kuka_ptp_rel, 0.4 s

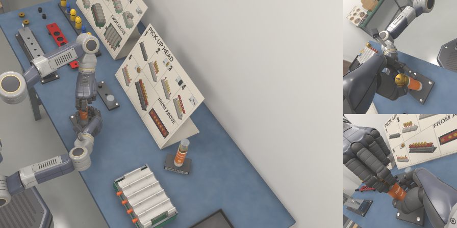R joints 77 1 -63 95 73 -64 3, 479 -88 938, 6 95 -29, 100 -6 0, 28, tips 15 25 124, 21 68 125, 3 69 125, -13 67 122, -28 65 109. L joints -49 78 74 52 -38 -116 -118, 478 -86 995, 0 0 -100, 59 81 0, 31, tips 15 -22 124, 25 -69 125, 5 -68 125, -10 -43 56, -22 -42 51. Torso joints 614. Base. Camera 57 -897 2268, 44 38 -82, 78 -60 14

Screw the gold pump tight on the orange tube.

R: GRIP(13.1)
L: PTP_REL {A1 -0.44, A2 -0.10, A3 0.27, A4 1.15, A5 0.13, A6 0.46, A7 1.02}
L: GRIP(42.7)
L: SET_thumb({thumb_x -0.1, thumb_y 4.0, thumb_z 0.0})
L: SET_index({index_x -0.3, index_y -4.2, index_z 0.0})
L: SET_middle({middle_x 1.0, middle_y -5.7, middle_z -0.1})
L: SET_ring({ring_x -0.2, ring_y 1.5, ring_z 7.3})
L: SET_little({little_x -0.1, little_y 1.5, little_z 6.2})
